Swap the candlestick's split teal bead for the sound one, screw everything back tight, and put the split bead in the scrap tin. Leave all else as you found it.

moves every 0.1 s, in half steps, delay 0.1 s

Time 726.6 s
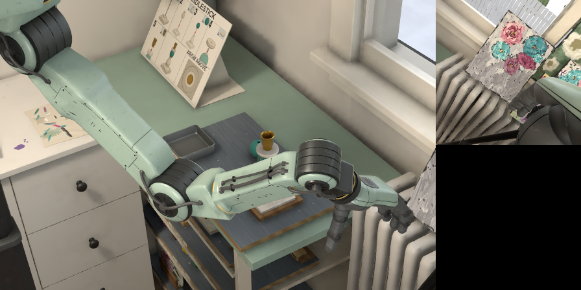C538 R557749496500600500587500549115t519487648i527625649m505626650r484626645e470737515

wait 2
R500502500e496496502
Re493490505
Re491484505
Re489482507
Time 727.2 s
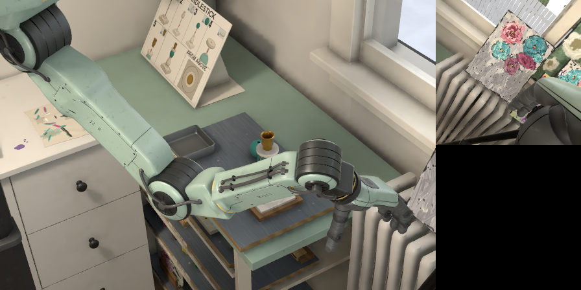C538 R557749496500600500587500549115t519487648i527625649m505626650r484626645e470735515

Re489480507
Re489478507
Re489478507
R499500502e491480505
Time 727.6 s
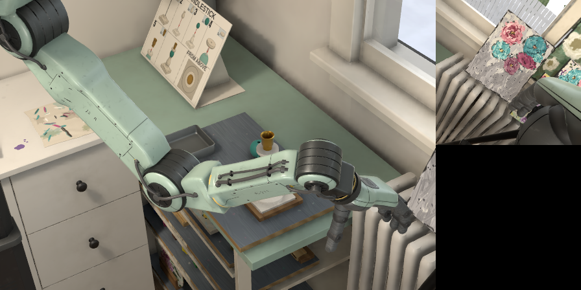C538 R557749496500600500587500549115t519487648i527625649m505626650r484626645e468731516

Re493484505
R500498500e495488503
R500498500
hold
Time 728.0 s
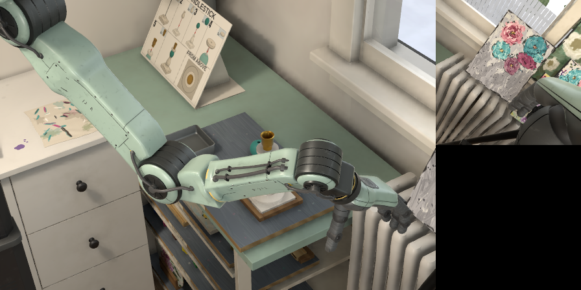C538 R557749496500600500587500549115t519487648i527625649m505626650r484626645e466727517

hold
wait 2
Ri501500500r500497500
Ri502500500m501500500r500471500
Ri503500500m502500500r501436480
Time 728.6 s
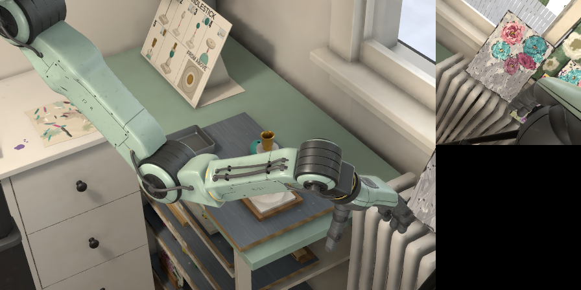C538 R557749496500600500587500549115t519487648i527625649m505626650r484626645e466727517

Rm503500500r502432450
Rr503456442
Rr502486460
hold
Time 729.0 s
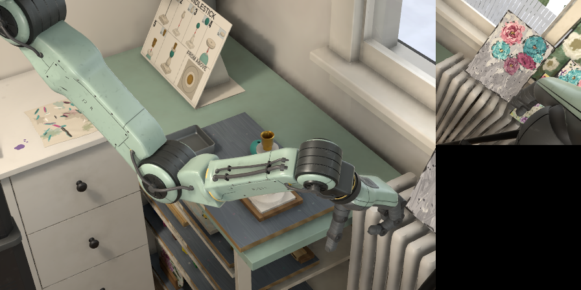C538 R557749496500600500587500549115t519487647i530625649m508626650r486550600e466727517

Rr500499493
R498502506t500502501i500496501m500498500r500500495
R491504524500502500500t500505501i500492501m500494500
R484508546500506500500t500508501i500489500m500491500
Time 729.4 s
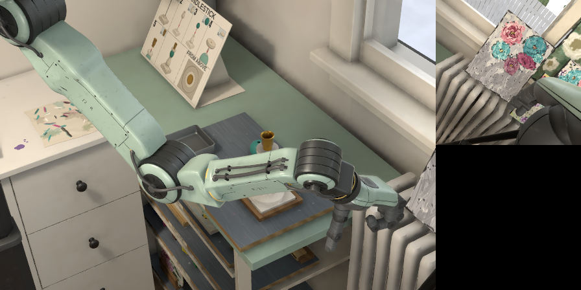C538 R557749496500600500587500549115t519487648i530624649m508625650r487548581e466727518

R477512571500508500500t500511501i500490500m500490500
R472516590500510500500t500510501i500490500m500490500
R468518597500510500500i500490500m500490500
R468520597500510500500t500504499i500489500m500489500
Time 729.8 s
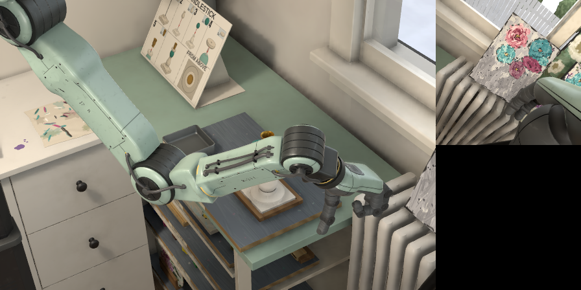C538 R553751508500600500589500545098t519496649i530612650m508615650r487548580e460736527

R468520597502510501500t500502498i500490500m500489500
R467518599502512501500t500506499i500490500m500489500
R467518599502512501500t500508500i500495500m500489500
R468518597502510501500t500510500i501495500m500495500
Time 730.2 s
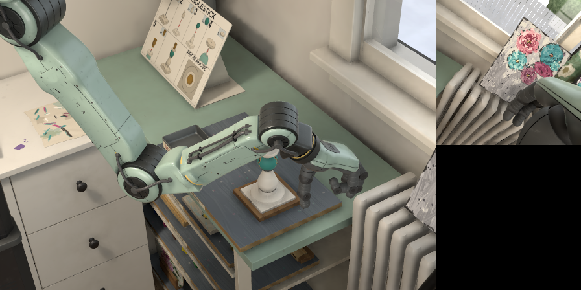C538 R545756532501600500593499536074t520505649i530597650m508600650r487548580e450746540

R467518599502510501500t500511500m500496500
R467520599500510500500t500510500m500498500
R470520599500510500500t500503499i499496499m500495499
R468518597502510501500t501516498i499490499m500490498r500501497
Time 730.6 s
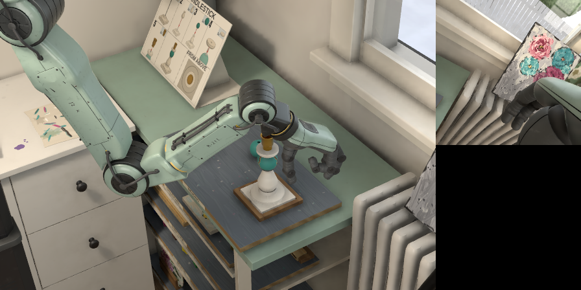C538 R537760554501600500596499528056t520517649i531592650m508593650r487548580e439752551

R467518599502510501500t500501500i500501500m500501500r500501500
R467518599500512500500t500500501m500503501r500500501
R468518597500512500500m500505501
R468520597500510500500t500498500
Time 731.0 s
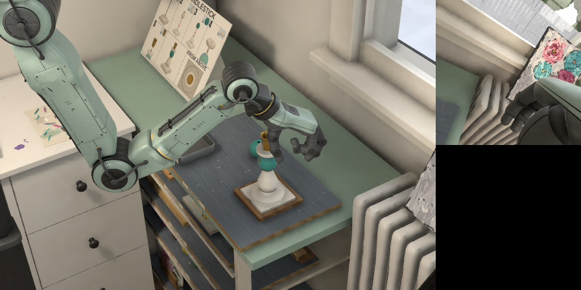C538 R531763573500600500598500520045t520524648i531588650m508589649r487549579e430755559

R467518599502510501500
R468518597502510501500
R469518596500510500500
R470516589500510500500
